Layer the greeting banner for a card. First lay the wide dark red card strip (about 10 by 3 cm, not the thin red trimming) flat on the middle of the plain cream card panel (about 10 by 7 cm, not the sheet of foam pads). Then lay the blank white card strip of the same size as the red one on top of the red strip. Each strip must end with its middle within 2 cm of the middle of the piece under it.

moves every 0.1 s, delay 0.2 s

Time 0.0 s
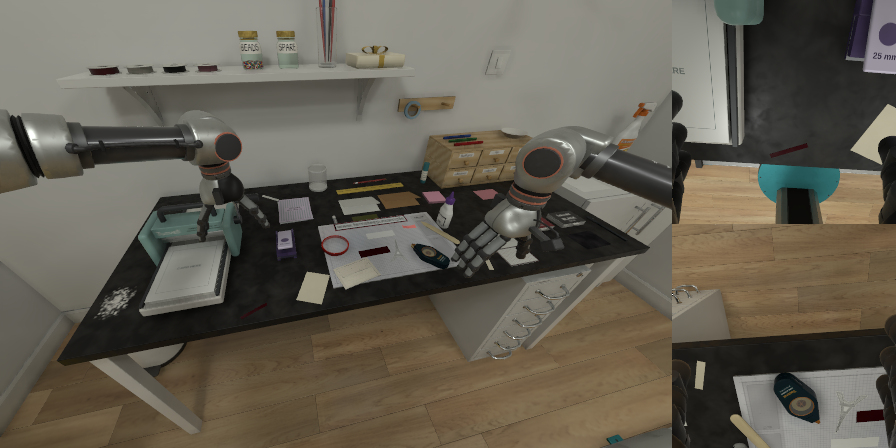C539 R587600346500600500402500478126t500425645i523574647m500574647r477574647e647554290 L436600371500600500598500522126t500576645i523426647m500426647r477426647e396526297

hold
Ri500503499r500503499
Ri500511495r500511495
Ri500517491r500517491
Ri500519489r500519489
Ri500514491r500514491
Ri500512491r500512491
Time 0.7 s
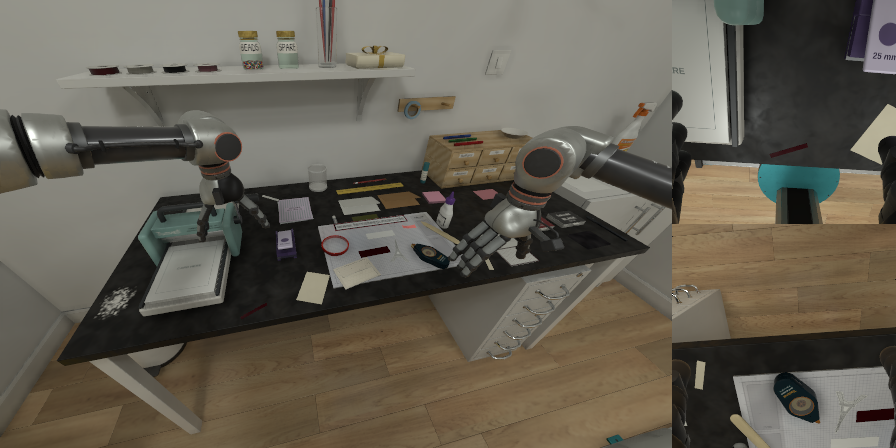C539 R587600346500600500402500478126t500425645i523588640m500574647r477588640e647554290 L436600371500600500598500522126t500576645i523426647m500426647r477426647e396526297

Ri500509493r500509493
hold
Rt500501500i500504497r500504497
R496502504500497500500t500506500m500494500
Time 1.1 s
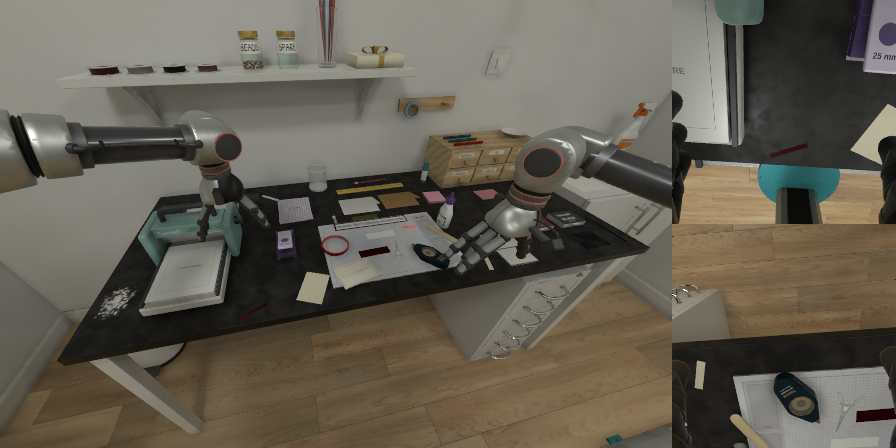C539 R587600346500600500402500478126t500424645i523601630m500574647r477601630e647554290 L436600371500600500598500522126t500576645i523426647m500426647r477426647e396526297

R490505510500494500500t500512500m500489500
R484508517500490500500t500512500m500489500
R480510521500485500500t500510499m500490499
R479510521500483500500t500508499m500489499
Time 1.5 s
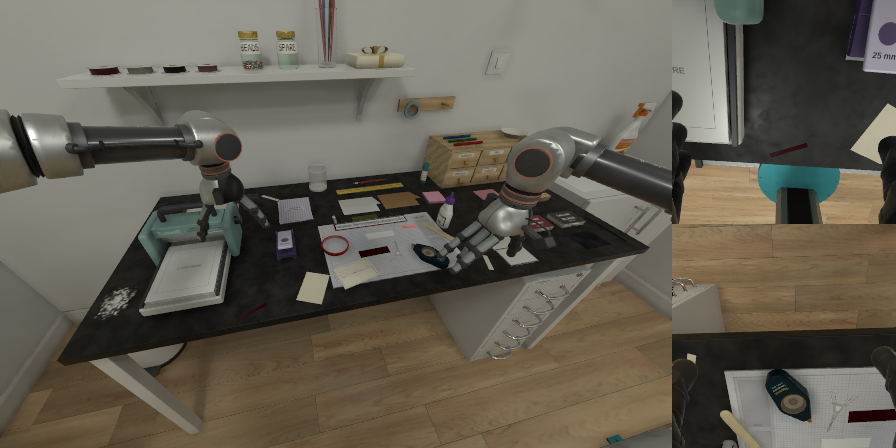C539 R584602349500600500404500472116t500432646i523603629m500565647r477603629e646554293 L436600371500600500598500522126t500576645i523426647m500426647r477426647e396526297

R480510520500483500500t500506500m500489500
R482509518501483500500t500506500m500488500
R483509517501483500500t500506500m500487497
R483508517501483500500t500508500m500488494
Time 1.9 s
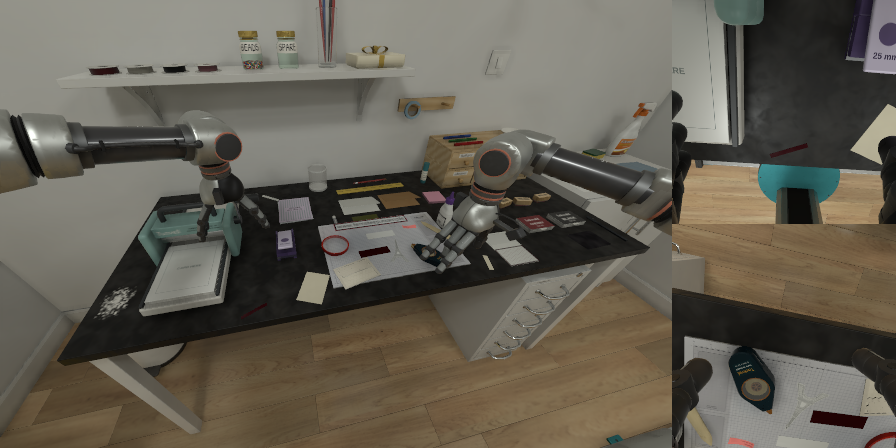C539 R574607359500600499416500445092t500442645i523603629m500551647r477603629e637554306 L436600371500600500598500522126t500576645i523426647m500426647r477426647e396526297

R483508517500483500500t500508500m500487488
R484508516500483500500t500509500m500488487
R484508516501483500500t500509497m500489490
R484508516501483501500t500509494m500492495e485499514
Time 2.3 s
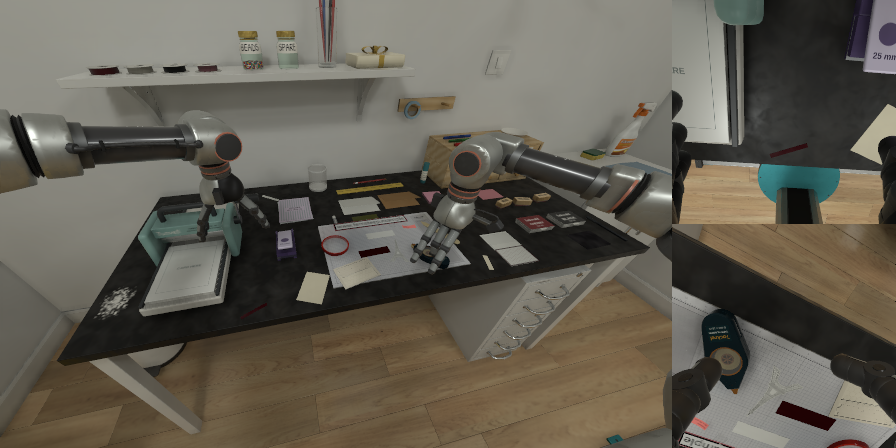C539 R567610365501600499431500428070t500448645i523603629m500536638r477603629e632555312 L436600371500600500598500522126t500576645i523426647m500426647r477426647e396526297

R485508516500482501500t500509490m500498498
R485507516500482500500t500510487m500497499
R484507516501483500500t500512489
R484508516501483500500t500510492m500498500
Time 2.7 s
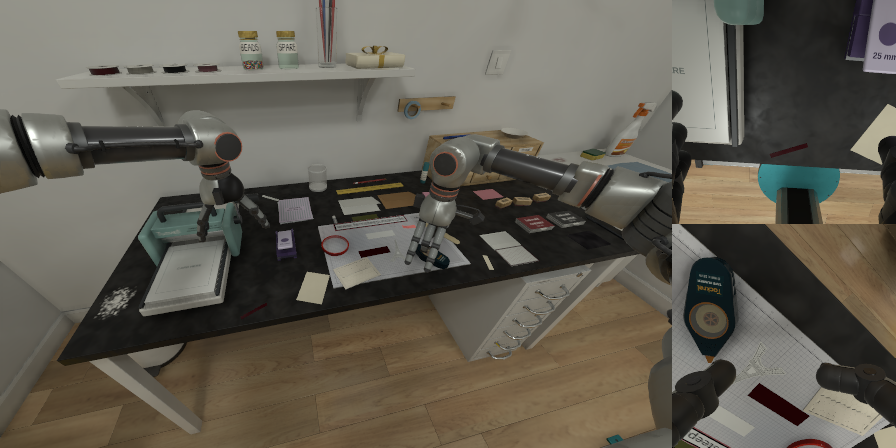C539 R559614373500600499456499410048t500462637i523603629m500527631r477603629e623555320 L436600371500600500598500522126t500576645i523426647m500426647r477426647e396526297

R484508516501483500500t500505499m500499500
R484508516501483500500t500500503i500498502m500490496r500498502
R483508517501483500500t500495502i500499500m500499500r500499500
R482509518500483500500t500502499m500501501
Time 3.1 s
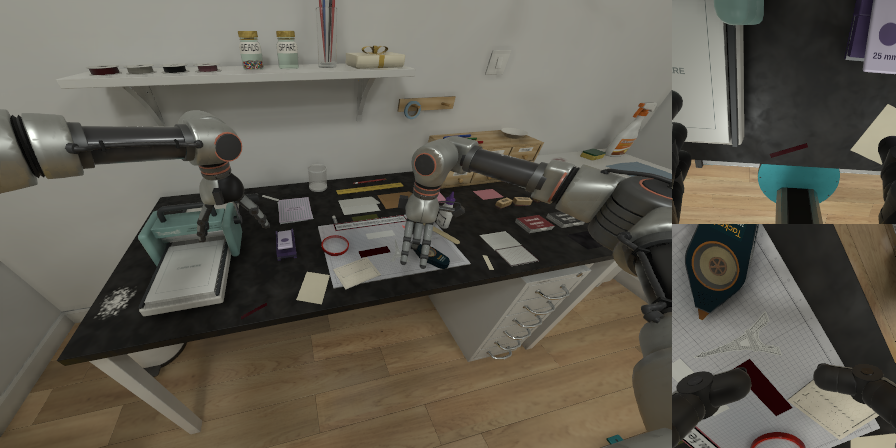C539 R552617381500600500481500402037t500470630i523603629m500524630r477603629e615557326 L436600371500600500598500522126t500576645i523426647m500426647r477426647e396526297

R482509519500483500500t500509495m500497499
R481509520501483500500t500517493i500499501m500485493r500499501
R479510521501483500500t500502499i500504496m500502500r500504496
R480510519501486500500i500504496r500504496
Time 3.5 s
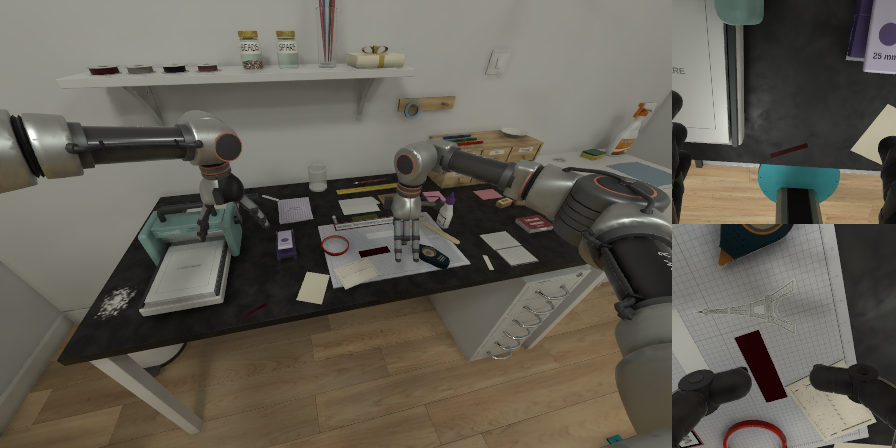C539 R544621389500600499508499400026t500475628i523598633m500519628r477598633e604559332 L436600371500600500598500522126t500576645i523426647m500426647r477426647e396526297

R483508517501489500500
R489505512501493500500i500504496r500504496
Ri500504496m500502501r500504496
R499500500
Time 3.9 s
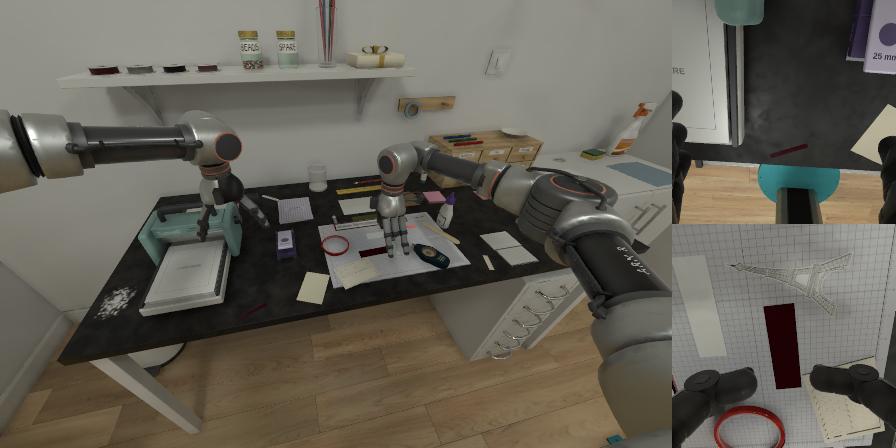C539 R537625396500600500525499403033t500473629i523598633m500524630r477598633e593561336 L436600371500600500598500522126t500576645i523426647m500426647r477426647e396526297

hold
hold
R499504500i500504496r500504496
R497511498
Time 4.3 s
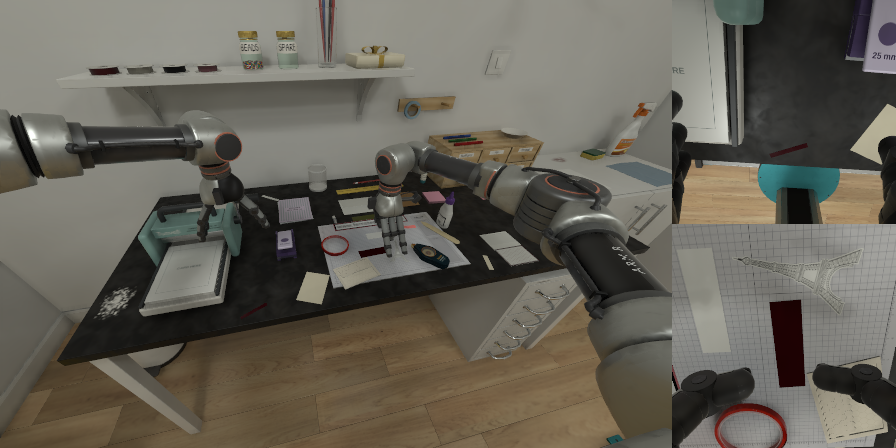C539 R536625396500600500525500403035t500473629i523598633m500525630r477598633e593561336 L436600371500600500598500522126t500576645i523426647m500426647r477426647e396526297

R494518497500499500500
R493524496
R494526496
R495526497i500504496r500504496
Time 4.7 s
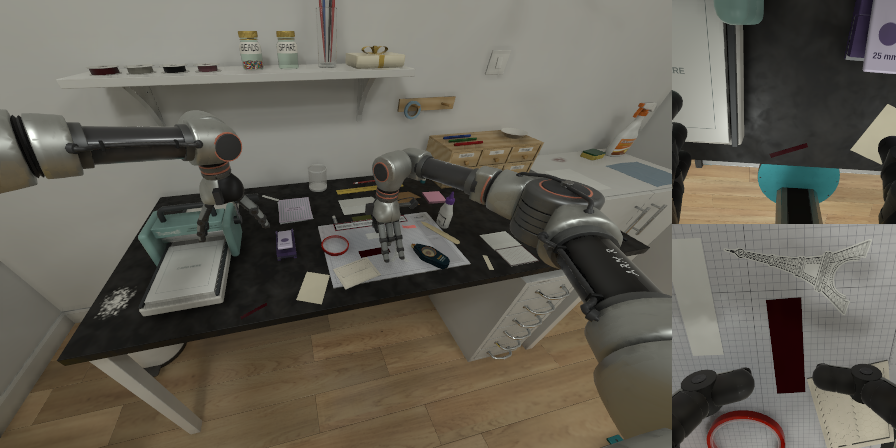C539 R535631395500600500526500403035t500472629i523597634m500525630r477597634e592563336 L436600371500600500598500522126t500576645i523426647m500426647r477426647e396526297

R497522498501500501500
R499517499
R500512500
R500509501i500504497r500504497
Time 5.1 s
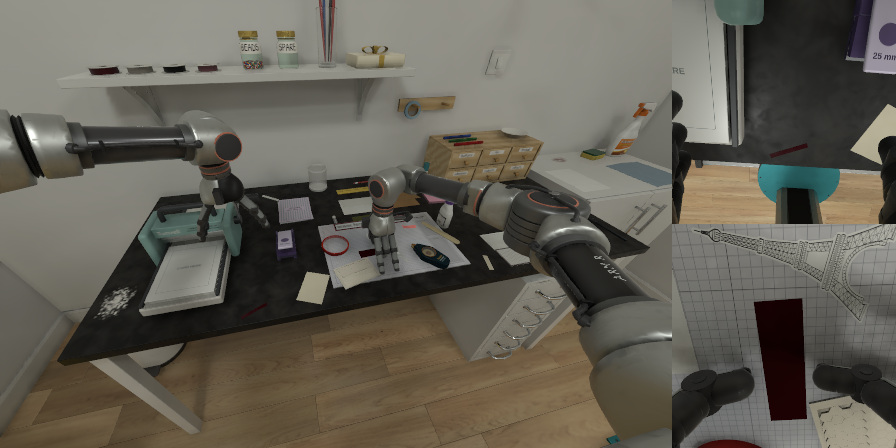C539 R533642394500600501526501403035t500472629i523597634m500525631r477597634e591569336 L436600371500600500598500522126t500576645i523426647m500426647r477426647e396526297

R500508500i500504496r500504497
R500508500i500504497r500503497
R500508500501500500500i500504497r500503497
Ri500504496r500503497
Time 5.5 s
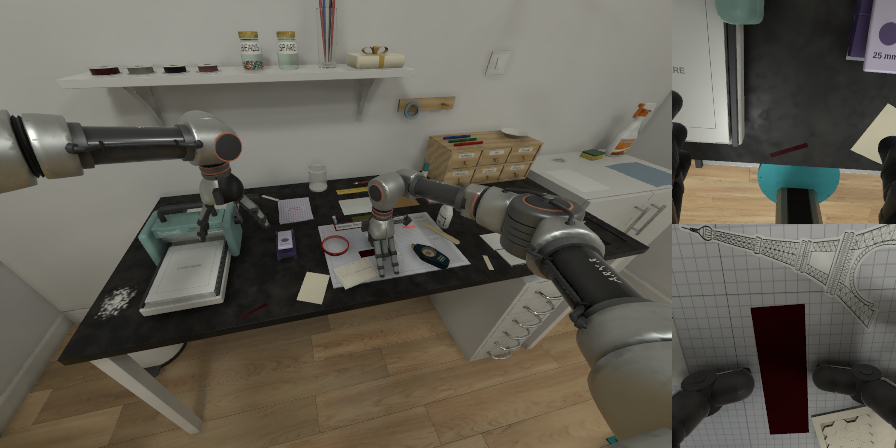C539 R533644395500600500526500403035t500473628i523600632m500525630r477601631e590570336 L436600371500600500598500522126t500576645i523426647m500426647r477426647e396526297

Rt500500501
Ri500503497m500501502r500501500
Rr500499501
R501506500t500500502i500500499m500501503
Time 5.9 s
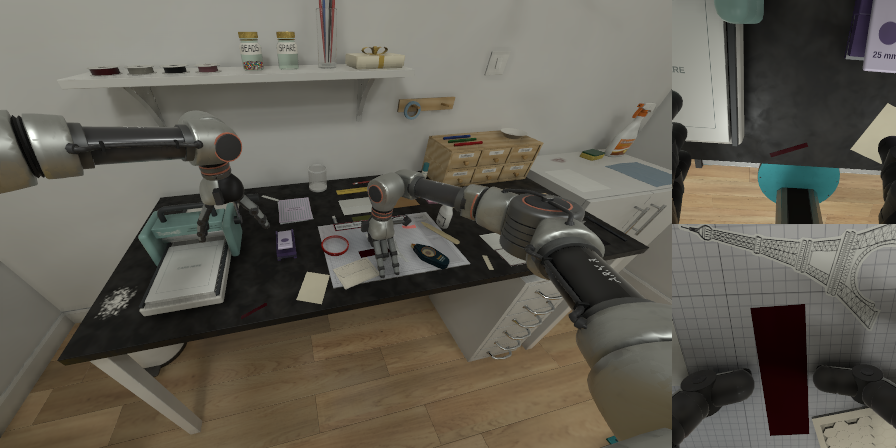C539 R533644395500600501526501403035t500473628i523603628m500525629r477604628e590571337 L436600371500600500598500522126t500576645i523426647m500426647r477426647e396526297

R501504500t500501501i500498502m500500502
Rt500503500i500497503m500497500r500498501
R500504500t500505499i500496504m500493499r500495504
Ri500494505r500492506
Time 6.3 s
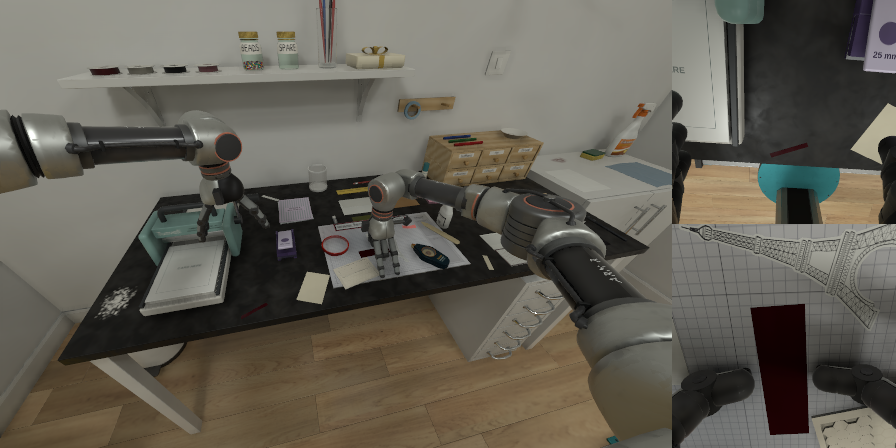C539 R533644395500600501526501403034t500473628i523603628m500525629r477602630e591570336 L436600371500600500598500522126t500576645i523426647m500426647r477426647e396526297

Ri500494505m500496499r500491507
Rt500498502i500501499m500502502r500501499
Rt500502501m500497502r500503497
Rt500503501m500497502
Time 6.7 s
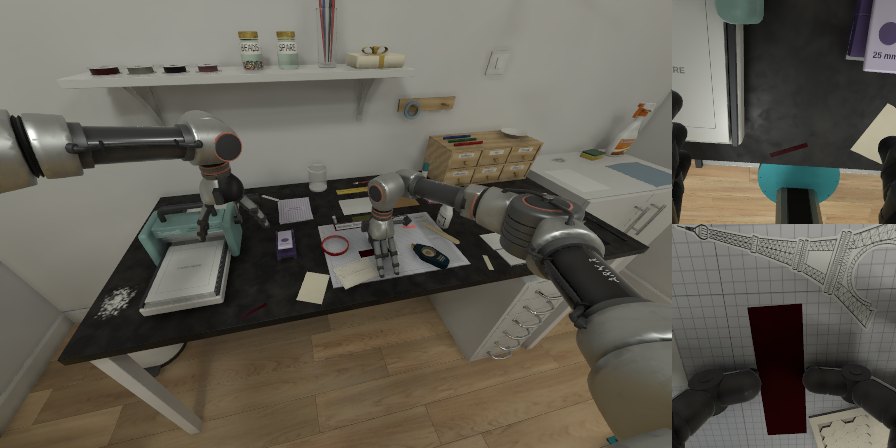C539 R533644394500600499526499404025t500477628i523600631m500519629r477599632e590571337 L436599371500600500598500522126t500576645i523426647m500426647r477426647e396526297

R501504501t500504501
Rt500504501m500501501
Rt500504501
hold
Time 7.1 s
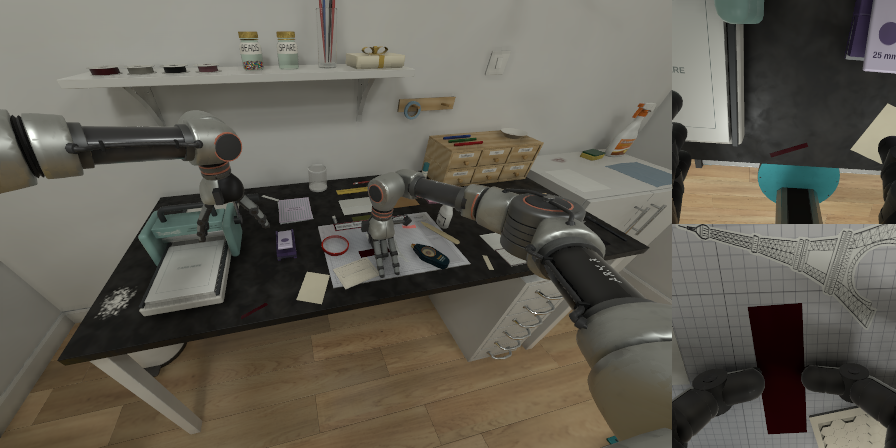C539 R533644394500600500526500404021t500480628i523602629m500518630r477600631e590571336 L436599371500600500598500522126t500576645i523426647m500426647r477426647e396526297

Rt500503501
Rt500503500
hold
Rt500503500
hold
Rt500502501
Rt500502501
Rt500502501
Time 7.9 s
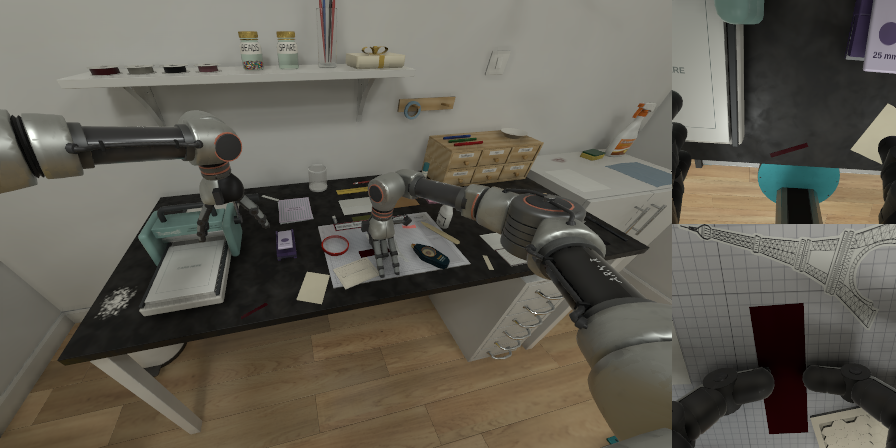C539 R533644394500600500526501403015t500486628i523602629m500519630r477601631e591570336 L436599371500600500598500522126t500576645i523426647m500426647r477426647e396526297

Rt500502501
Rt500502501
Rt500502501
Rt500502501
Rt500502501
Rt500502501
Rt500502501
Rt500502501
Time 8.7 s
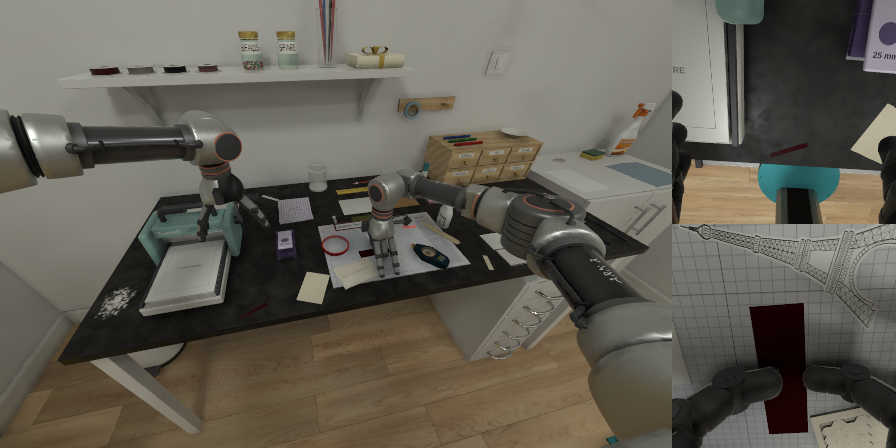C539 R533644394500600500526501403011t500491628i523602629m500519630r477601631e590570336 L436599371500600500598500522126t500576645i523426647m500426647r477426647e396526297

Rt500502501
Rt500502501
Rt500502501
Rt500498500i500500501m500499500
Ri500496503m500498500r500500501
Rt500498500i500494505m500497500r500498501
Ri500496504r500497502
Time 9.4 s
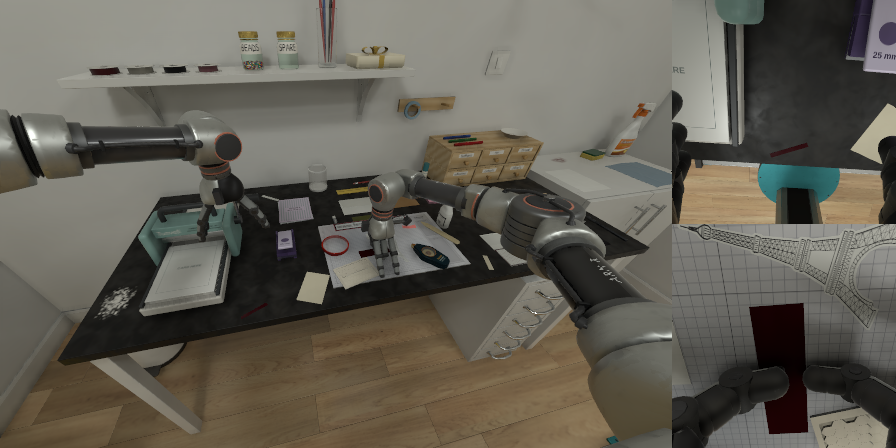C539 R533644394500600500526500403008t500493628i523603629m500519630r477601631e590570336 L436599371500600500598500522126t500576645i523426647m500426647r477426647e396526297

Ri500497502r500495504
hold
hold
R500499502i500497503m500499500
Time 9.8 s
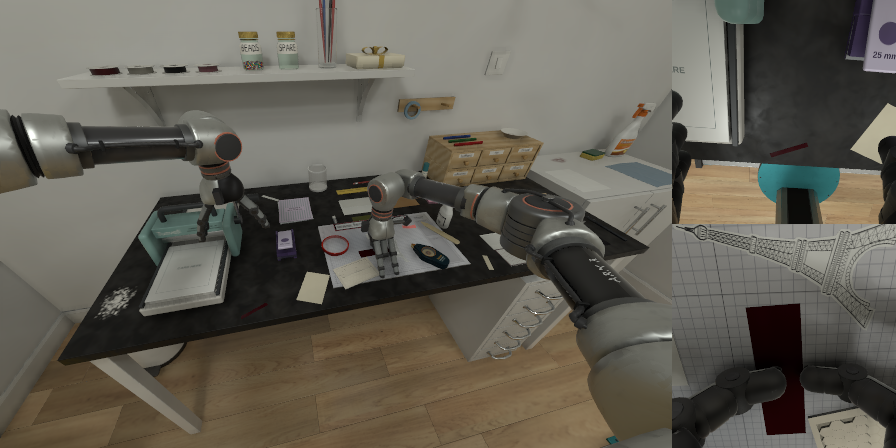C539 R533644394500600500526500403008t500492628i523599632m500517630r477600631e590571337 L436599371500600500598500522126t500576645i523426647m500426647r477426647e396526297

R500494502t500494501m500502500r500497502
R501489501t500486502i500503497m500506501r500501499
R501485500t500482502i500504497m500508501r500505496
R500482500t500485501
R500483500i500504496m500504500
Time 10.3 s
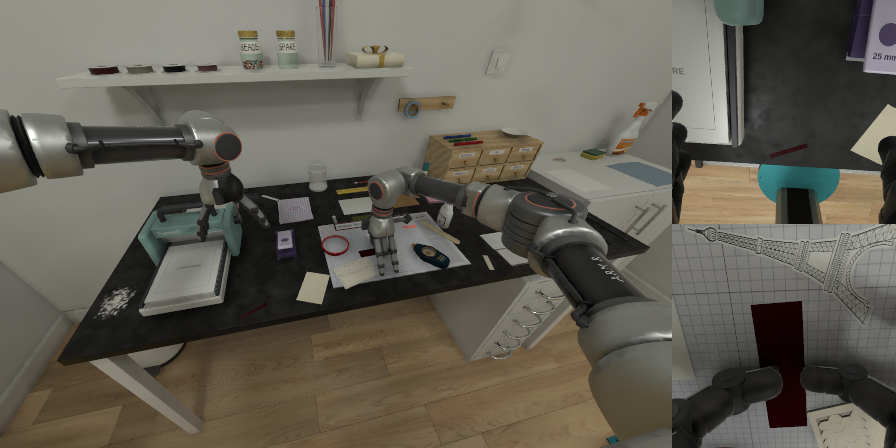C539 R533640394500600501526501403017t500485629i523597634m500520630r477598633e591568336 L436600371500600500598500522126t500576645i523426647m500426647r477426647e396526297

R500490500t500495499i500504497r500501499
hold
Rt500499500
hold
